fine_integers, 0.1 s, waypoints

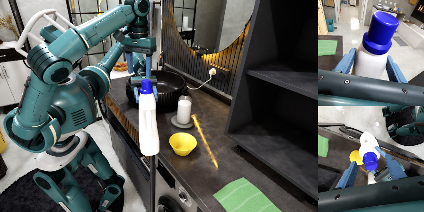R 395 -23 1377, 0 0 -100, -98 18 0, 62. L 409 12 1250, 40 -87 -28, -91 -42 1, 65. Camera 613 -641 1621, -20 84 -51, 97 24 1
39493,-2254,137663,20040,-24163,24,6179,40949,1155,124977,17717,-11288,13193,6455

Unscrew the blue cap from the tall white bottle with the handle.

39383,-2278,137667,20085,-24152,35,6179,39059,-645,124175,16951,-11866,12696,5474
